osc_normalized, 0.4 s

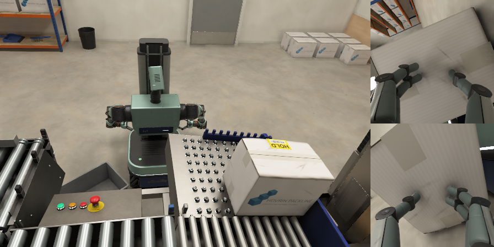R -382 -149 152, -3 99 -13, 90 -3 -43, 51, tips 0 -32 145, 12 37 147, -12 34 146. L -391 226 150, -28 -96 -9, 43 -4 -90, 55, tips 0 42 147, 12 -34 147, -12 -28 145. Camera 1452 -63 1613, -77 15 -62, 14 99 7

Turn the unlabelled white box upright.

[-0.081, -0.033, 0.179, 0.115, 0.256, -0.006, 0.14, 0.000, -0.014, -0.001, 0.000, -0.012, -0.006, 0.000, 0.000, 0.000, -0.108, -0.039, 0.201, -0.015, 0.274, 0.087, 0.48, 0.000, -0.091, -0.026, 0.000, 0.078, -0.013, 0.000, 0.077, -0.016]
